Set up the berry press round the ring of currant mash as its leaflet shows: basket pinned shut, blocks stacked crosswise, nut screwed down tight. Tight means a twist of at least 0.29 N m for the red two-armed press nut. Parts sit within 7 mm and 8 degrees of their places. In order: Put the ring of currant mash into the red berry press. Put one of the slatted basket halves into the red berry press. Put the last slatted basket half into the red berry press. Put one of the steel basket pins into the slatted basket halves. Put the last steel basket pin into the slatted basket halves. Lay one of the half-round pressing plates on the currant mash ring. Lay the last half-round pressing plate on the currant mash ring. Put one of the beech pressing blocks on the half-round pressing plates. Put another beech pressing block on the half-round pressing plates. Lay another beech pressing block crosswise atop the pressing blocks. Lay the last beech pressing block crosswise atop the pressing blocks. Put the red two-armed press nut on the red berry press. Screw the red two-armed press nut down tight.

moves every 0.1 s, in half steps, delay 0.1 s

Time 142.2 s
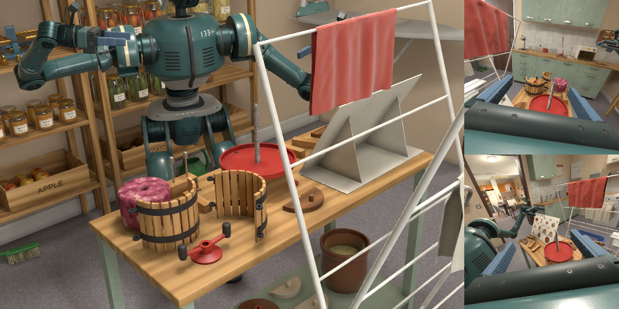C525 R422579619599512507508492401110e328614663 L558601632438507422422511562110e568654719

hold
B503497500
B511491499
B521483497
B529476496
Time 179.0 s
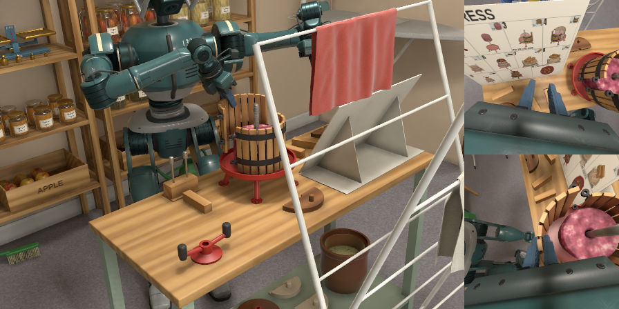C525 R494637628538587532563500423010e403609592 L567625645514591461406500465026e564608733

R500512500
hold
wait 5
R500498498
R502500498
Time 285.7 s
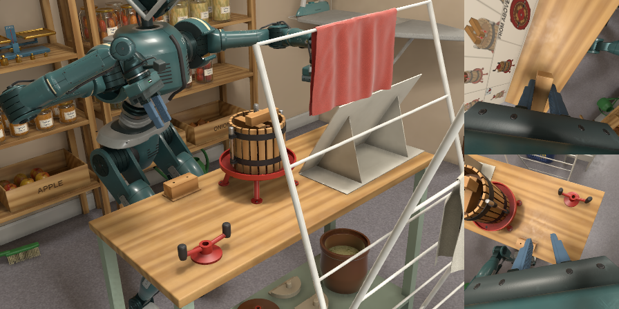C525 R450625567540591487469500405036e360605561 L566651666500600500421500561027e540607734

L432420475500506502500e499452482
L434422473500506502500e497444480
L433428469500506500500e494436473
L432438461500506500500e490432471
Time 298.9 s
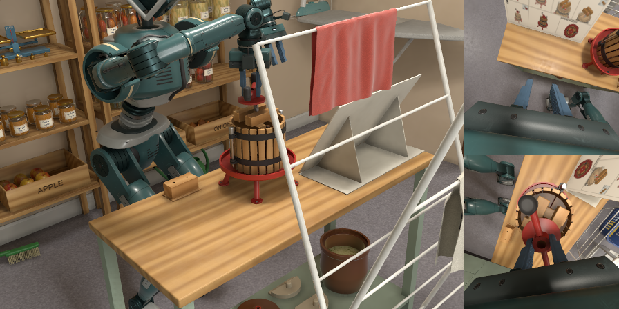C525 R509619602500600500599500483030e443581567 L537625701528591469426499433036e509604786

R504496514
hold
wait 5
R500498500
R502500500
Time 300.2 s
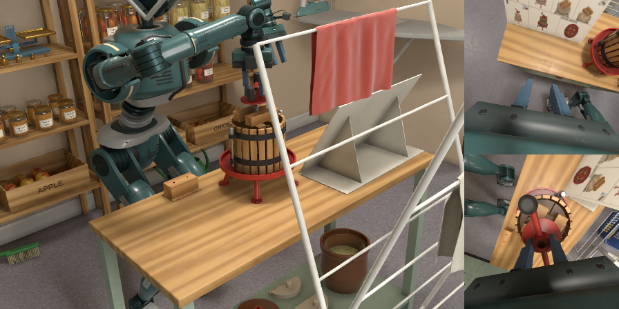C525 R511620604501600501599499484030e446582569 L537625701528591469426499433036e509604786

R504504499500500498500
R502506500
R500506498
R498506500 L500500500
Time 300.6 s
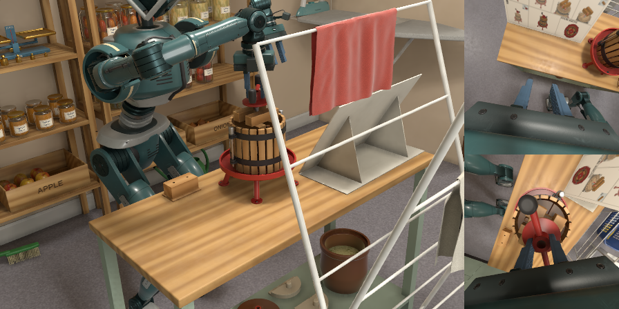C525 R512622604502600501599498484030e446583569 L537625701528591469426499433036e509604786

R498506500
R500508502
R500496500
hold
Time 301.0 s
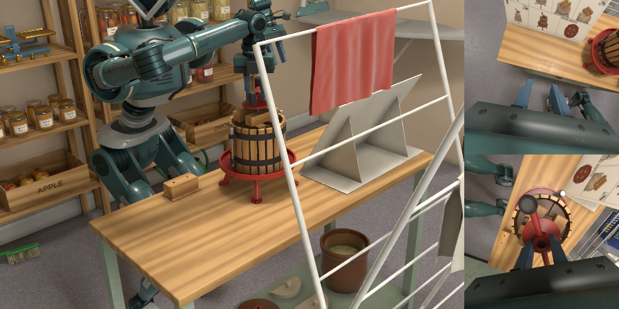C525 R511623603501600500599499484030e446583568 L537625701528591469426499433036e509604786

hold
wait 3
R500498502500514498500
R500500502500534498500
R500502502500562498500
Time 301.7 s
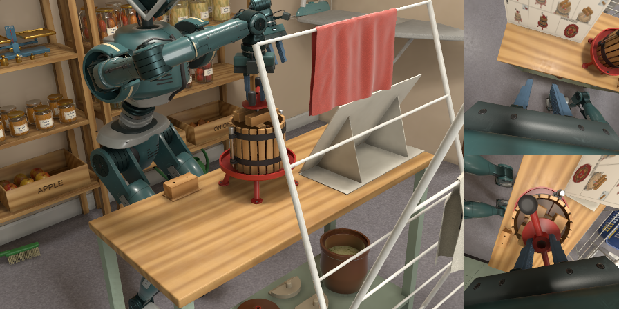C525 R511623603501600500598499480030e446583568 L537625701528591469426499433036e509604786

R500502500500586498500
R500502500500598498500
R500502500500600498500
R502502500498598498500
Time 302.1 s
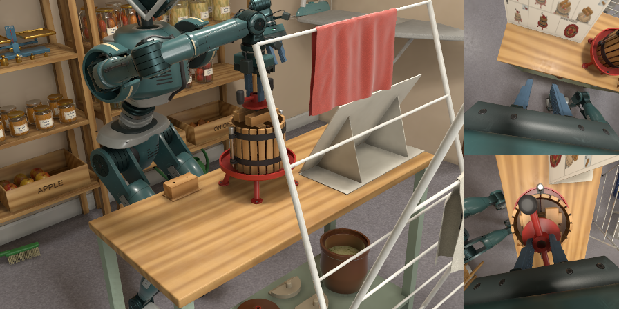C525 R511623604501600500570499428030e445582569 L537625701528591469426499433036e509604786

R502502500498598500500e497480507
R502502498498600500500
R502502498498600500500
R502502498498598500500
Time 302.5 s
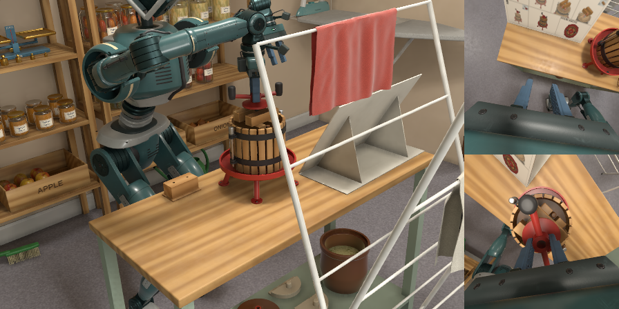C525 R511623604501600500502500400030e445578570 L537625701528591469426499433036e509604786

R501502496498598500500
R501502496498600500500
R501502496498600502500e500480512
R501500494498600502500
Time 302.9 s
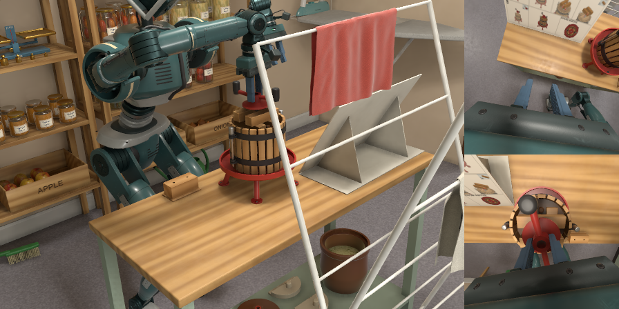C525 R511624604501600499433500426030e444575571 L537625701528591469426499433036e509604786

R499500494498596502500
R499500494498578502500
R499500494498556502500
R499500494498530502500
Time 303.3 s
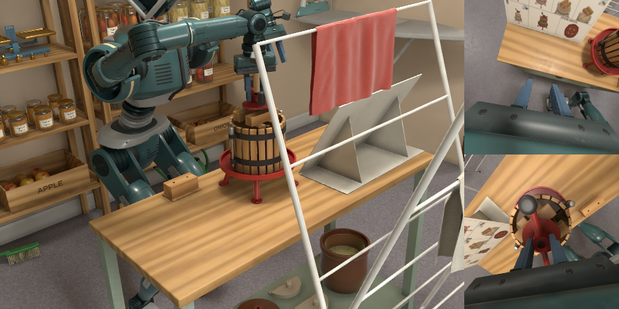C525 R511624604500600500401500485030e444572572 L537625701528591469426499433036e509604786

hold
hold
R500498500500500500500
hold
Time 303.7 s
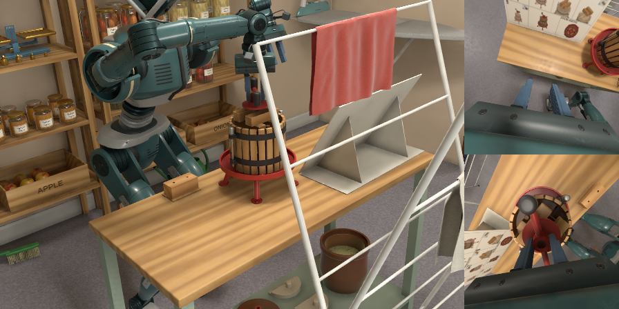C525 R511624604500600500400500498030e443571573 L537625701528591469426499433036e509604786

hold
hold
R500496500
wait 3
R500496500500500500515
R500500500500500500512
hold
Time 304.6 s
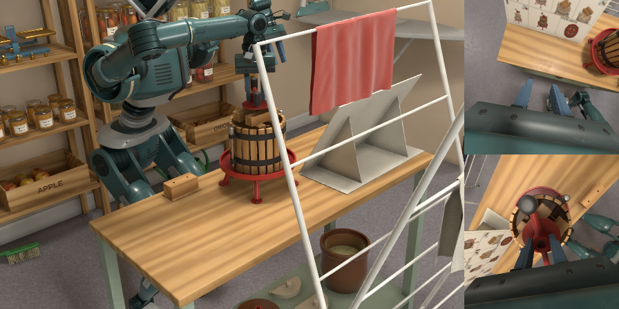C525 R512624604500600500400500498032e443571573 L537625701528591469426499433036e509604786

hold
hold
hold
R498492498500500502500
R497482494499500504500
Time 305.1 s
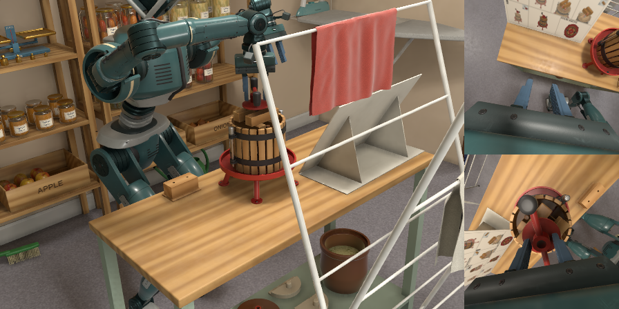C525 R511624604500600500400500498042e443571573 L537625701528591469426499433036e509604786

R499474496
R498472500500500500460
R480478505500500500460
R463486509500500500460
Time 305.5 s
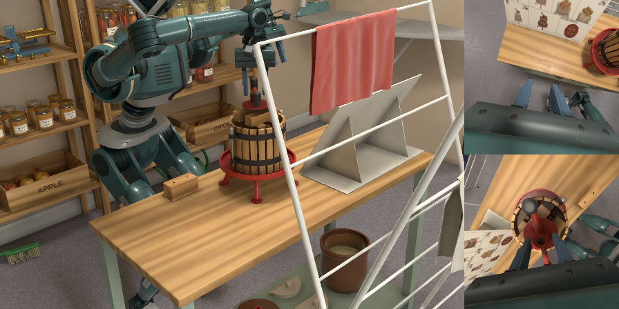C525 R511619604499600499400499498041e443569574 L537625701528591469426499433036e509604786

R453498513
R457506512
R475508512
R496510513
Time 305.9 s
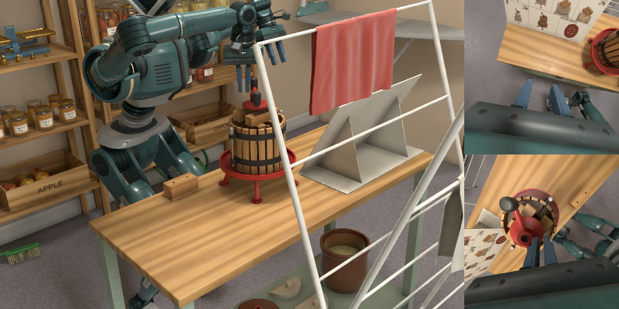C525 R502618606499600499400499498005e437568571 L537625701528591469426499433036e509604786

R506518515
R511524519
R517522522
R528518524
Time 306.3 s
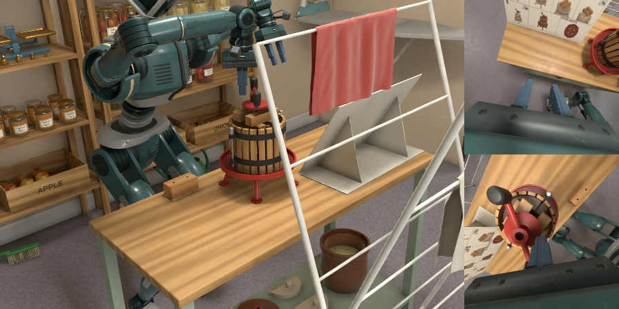C525 R503621610499600499400499498000e439568571 L537625701528591469426499433036e509604786

R541510520
R550504511
R559502492
R565502471
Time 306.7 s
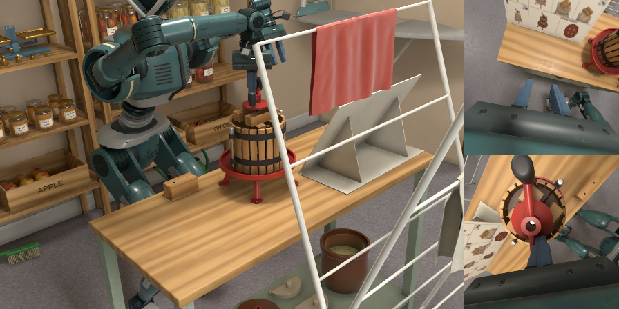C525 R511624613498600499400498499000e447570576 L537625701528591469426500433036e509604786

R549502447
R522502430
R490500427
R463502437
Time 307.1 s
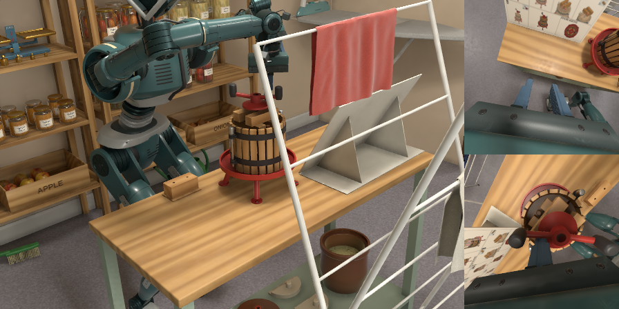C525 R520624603498600499400498498000e451573578 L537625701528591469426499433036e509604786

R438500460
R428500488
R430500520e450484475
R444500548e471480494
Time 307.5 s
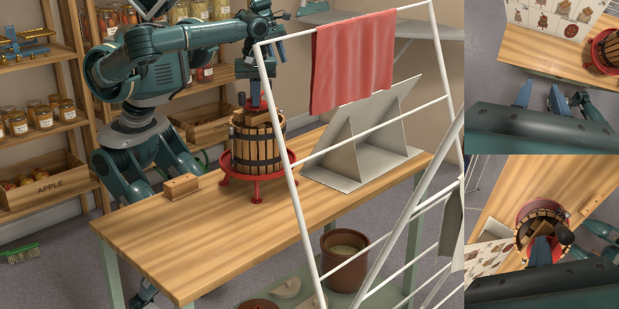C525 R509624595499600499400499498000e439573569 L537625701528591469426499433036e509604786

R473500568
R501500577
R532500568
R557502546
